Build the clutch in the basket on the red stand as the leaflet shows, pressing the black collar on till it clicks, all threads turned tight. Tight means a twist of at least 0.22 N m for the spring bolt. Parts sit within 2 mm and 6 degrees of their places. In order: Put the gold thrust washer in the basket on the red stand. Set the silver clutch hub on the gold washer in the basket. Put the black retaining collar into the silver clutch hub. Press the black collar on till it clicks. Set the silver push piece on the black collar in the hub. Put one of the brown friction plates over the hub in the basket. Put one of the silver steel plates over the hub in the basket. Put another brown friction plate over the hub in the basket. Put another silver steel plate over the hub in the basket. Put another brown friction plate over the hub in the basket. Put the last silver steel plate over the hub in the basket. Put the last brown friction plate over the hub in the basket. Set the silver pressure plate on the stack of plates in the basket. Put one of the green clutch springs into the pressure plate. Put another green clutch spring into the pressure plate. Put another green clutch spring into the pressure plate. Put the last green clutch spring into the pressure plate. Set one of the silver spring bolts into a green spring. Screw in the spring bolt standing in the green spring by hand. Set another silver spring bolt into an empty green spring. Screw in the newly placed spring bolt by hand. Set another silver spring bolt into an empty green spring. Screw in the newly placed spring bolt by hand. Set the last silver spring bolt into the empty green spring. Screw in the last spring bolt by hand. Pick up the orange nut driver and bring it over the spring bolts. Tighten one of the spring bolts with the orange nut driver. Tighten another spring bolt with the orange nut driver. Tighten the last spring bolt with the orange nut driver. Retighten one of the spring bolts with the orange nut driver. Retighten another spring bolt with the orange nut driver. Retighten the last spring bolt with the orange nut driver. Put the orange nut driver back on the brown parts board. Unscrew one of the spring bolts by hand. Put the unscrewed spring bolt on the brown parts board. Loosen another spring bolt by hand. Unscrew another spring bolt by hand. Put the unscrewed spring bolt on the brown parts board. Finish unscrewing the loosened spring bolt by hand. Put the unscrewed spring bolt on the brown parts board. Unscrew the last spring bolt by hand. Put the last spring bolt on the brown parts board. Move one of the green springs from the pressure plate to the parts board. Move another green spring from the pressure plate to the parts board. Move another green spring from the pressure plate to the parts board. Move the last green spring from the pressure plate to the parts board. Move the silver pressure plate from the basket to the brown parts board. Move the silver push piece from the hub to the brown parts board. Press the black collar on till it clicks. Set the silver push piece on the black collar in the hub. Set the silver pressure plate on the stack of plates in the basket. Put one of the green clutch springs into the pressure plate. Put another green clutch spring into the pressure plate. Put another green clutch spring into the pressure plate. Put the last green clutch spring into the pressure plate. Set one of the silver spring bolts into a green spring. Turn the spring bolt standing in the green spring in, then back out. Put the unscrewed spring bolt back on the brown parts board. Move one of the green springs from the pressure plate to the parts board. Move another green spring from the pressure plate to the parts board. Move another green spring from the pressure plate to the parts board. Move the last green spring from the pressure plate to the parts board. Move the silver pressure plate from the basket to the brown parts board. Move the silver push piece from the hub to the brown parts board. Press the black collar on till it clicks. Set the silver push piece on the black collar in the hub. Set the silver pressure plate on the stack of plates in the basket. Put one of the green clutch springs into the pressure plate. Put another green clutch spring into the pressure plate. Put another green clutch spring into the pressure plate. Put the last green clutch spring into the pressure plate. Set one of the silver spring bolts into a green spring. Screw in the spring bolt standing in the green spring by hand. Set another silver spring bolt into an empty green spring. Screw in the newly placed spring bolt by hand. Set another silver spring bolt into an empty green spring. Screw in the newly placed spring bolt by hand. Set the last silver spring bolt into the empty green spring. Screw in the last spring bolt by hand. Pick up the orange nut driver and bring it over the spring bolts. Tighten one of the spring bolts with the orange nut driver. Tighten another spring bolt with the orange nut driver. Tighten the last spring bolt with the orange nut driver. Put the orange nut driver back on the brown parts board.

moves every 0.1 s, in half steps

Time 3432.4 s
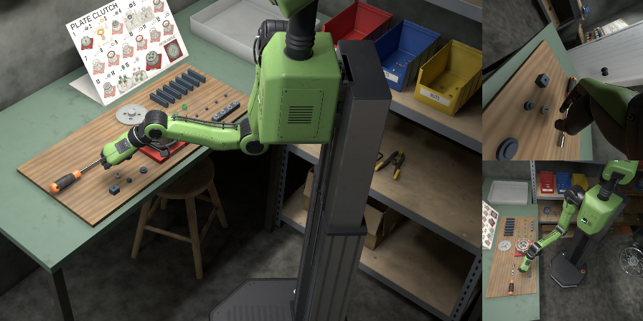C543 R418848620468584544420500441008t515530624i515564625m506544574r490540566e523816620

hold
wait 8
R502500500502498504500
R504502498504494508500
R506504496509490512500
R508504494513486513500
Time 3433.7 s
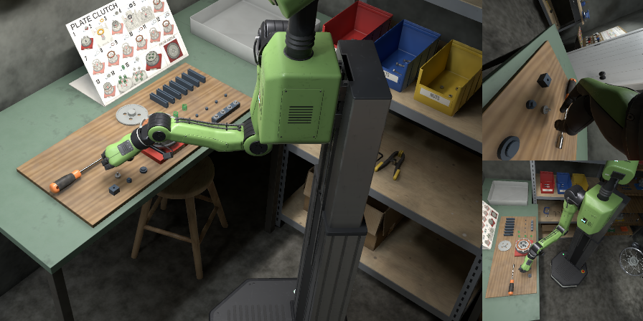C543 R419848620461580546423498437008t515530624i515564625m506544574r490540566e526816619

R510506491515484515500
R510504491517484517500
R512506491517486517500
R511504489517486517500
R513504489517488517500
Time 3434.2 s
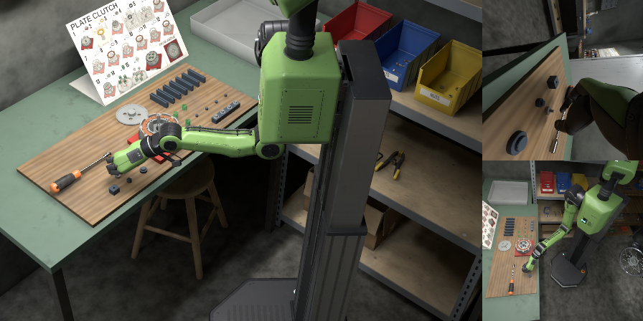C543 R421849618444566550432498427008t515530624i515564625m506544574r490540566e534817617

R513504489519488517500
R511504487519488517500
R509506487517490515500
R508512492511494511500
R504516496506498508500
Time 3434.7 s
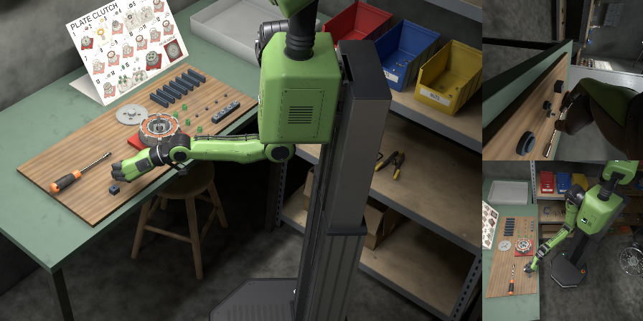C543 R423850615432551553438499421008t515530624i515564625m506544574r490540566e541817614

R500518498
R500518500
R500512500
R500504500
hold
hold
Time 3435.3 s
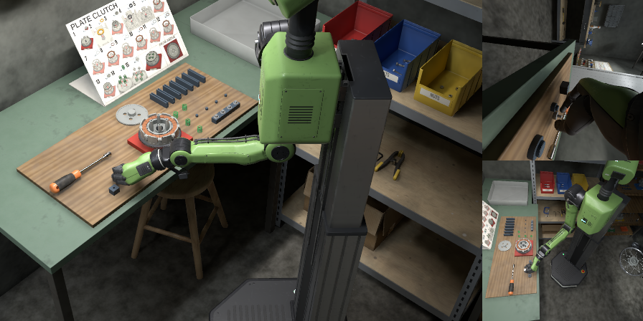C543 R423853615432550553438499421008t515530624i515564625m506544574r490540566e541817614

hold
Rt500505500i500496500
hold
Ri500496500
Rt500504500i500496500
Rt500504500i500496500
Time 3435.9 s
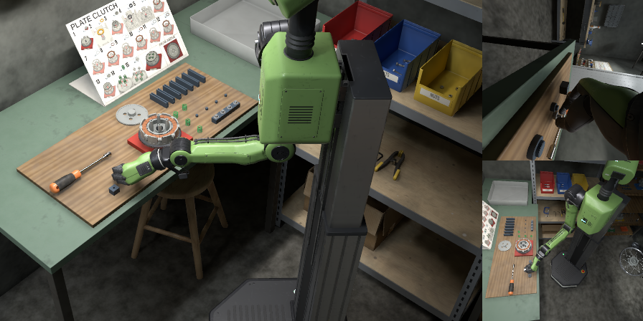C543 R423853615432550553438499421000t515536624i516558626m506543574r490540566e541817614

Ri501495500
Rt500504500i501495500
Rt500504500i501494500
Rt500503499i500496499
Rt501507497i501493496m500500497r500500497
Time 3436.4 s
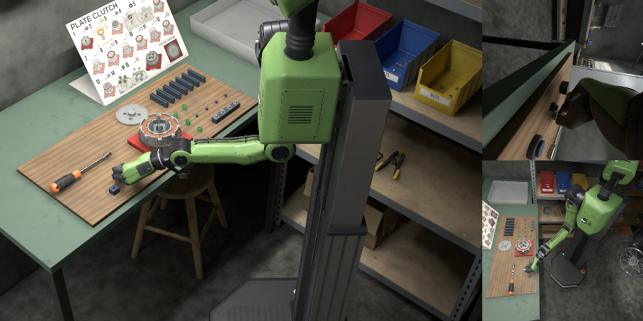C543 R423853615432550553438499421000t515538625i516554626m506543574r490540566e541817614

Ri501493497
Rt501508498i501493498m500500497r500500497
Rt501505499i501495499m500500497r500500497
Rm500500497
Rr500501498
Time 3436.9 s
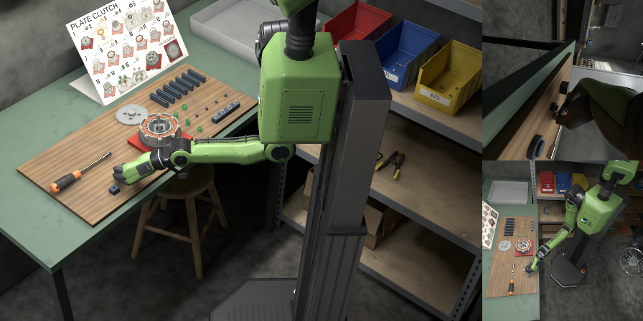C543 R423853615432550553438499421000t515539624i516554626m506544568r490541561e541817614

hold
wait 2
R498494500500500498500
R498488502498500496500
R496486504494502494500
R494490504489506491500
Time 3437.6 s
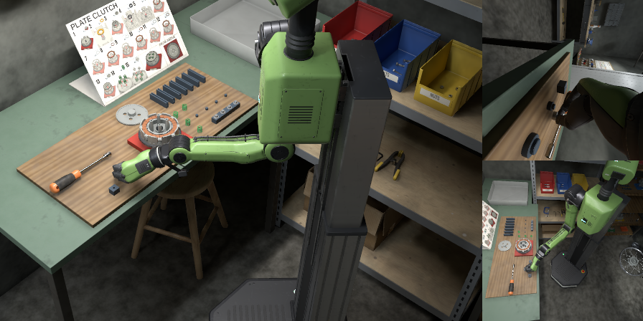C543 R423851616433553553438500422000t515539624i517554626m506544568r490541560e541817614

R492492504485508489500
R492494506483508487500
R494496506485510487500
R494496504485510487500
R494498504485510487500
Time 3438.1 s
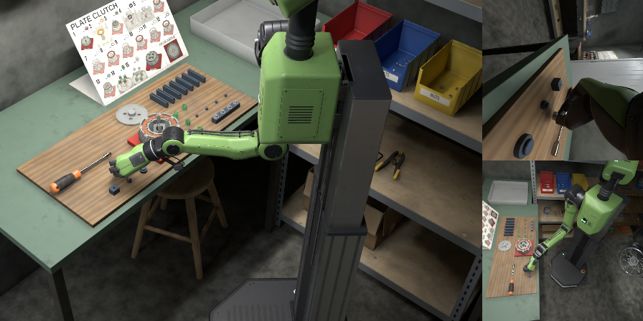C543 R421850617444566550432497427000t515539624i517554626m506544568r490541560e536817616

R494498504485510485500
R494496506485512485500
R494496506487512487500
R492498504487512487500
R492502504487512485500
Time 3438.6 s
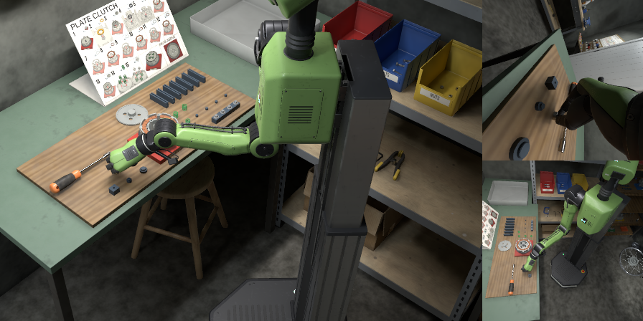C543 R420850618458578545424497435000t515539624i517554626m506544568r490541560e530817618

R492500504487512485500
R494500504489512487500
R496498504491510488500
R498498504494508492500
R498498502496506496500
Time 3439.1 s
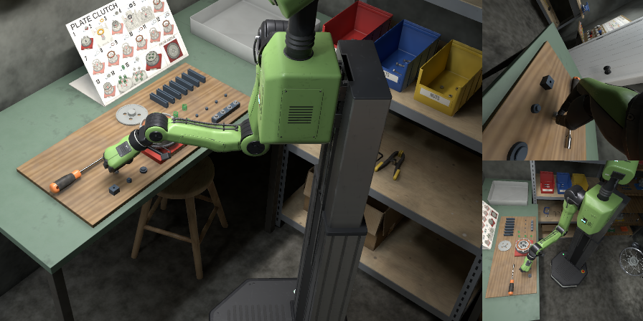C543 R419850619471586542418500442000t515539624i517554626m506544568r490541560e524816619

hold
R500504500
R500506500
R498508504
R496506506
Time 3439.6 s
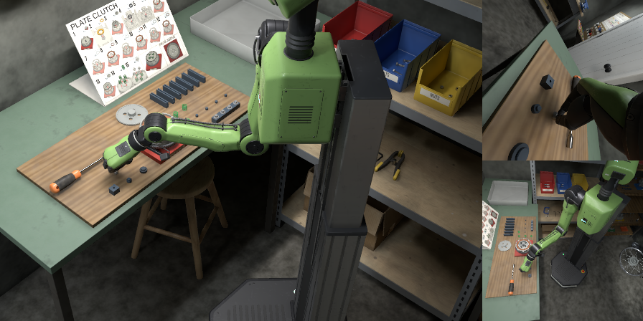C543 R419851619472587541417500444000t515539624i517554626m506544568r490541560e523816619

R494504508500502500500
R494506508
R494508508500502500500
R494508508500502500500t502506498
R494506506t503507498i501494498m500500499
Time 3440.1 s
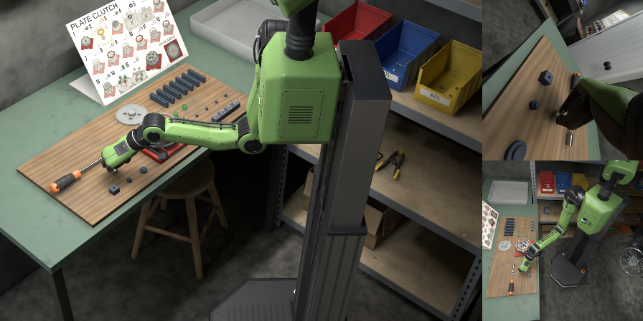C543 R418852621472587542416500445000t515539624i516554626m506544568r490541560e522816621

R494506506500502498500i501493498r500500499
Rt503508498i501492498m500501498r500501498
Rm500501498
Ri501492497m500501498
Rr500500499
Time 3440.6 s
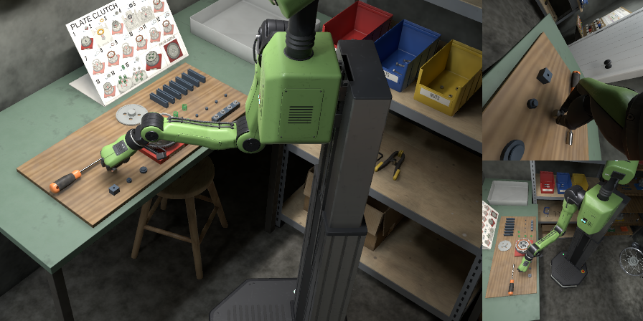C543 R417853622473587542416500446000t515539625i516554626m507545566r490542558e521816621

Rm500500499
hold
hold
Rt501504499i500496499
Rt499500500i500500501
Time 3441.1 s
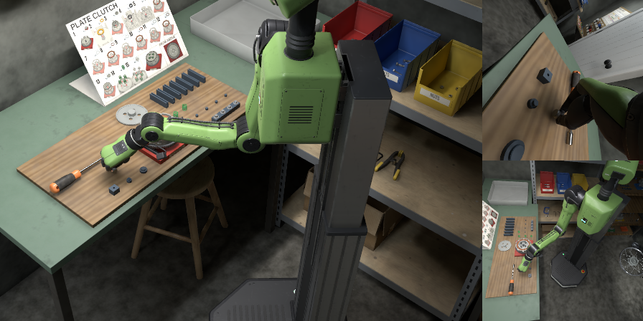C543 R417853622473587542416500446000t515539625i516554626m507545565r490542558e521816621

Rt500498500i500501500
Rt501497500i500502499
R502500500t501496500i499504499
Rt501493500i499509500m500500502r500499502
Ri499507500r500499505
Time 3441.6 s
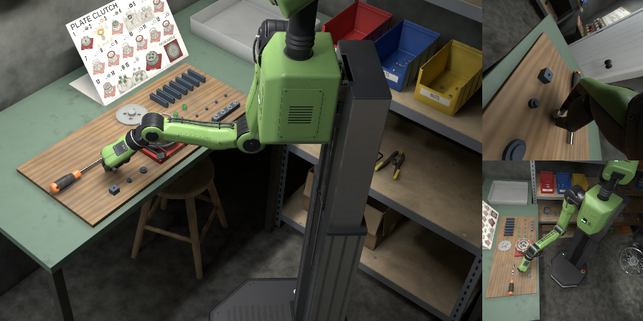C543 R417853622473587542416501446003t515534625i516559625m507545565r490542558e521816621

Rt500497500m500498505r500499506
R498492500m500498505r500499505
R498486500m500500503r500499503
R500482498m500500502r500500502
R502484498m500500502
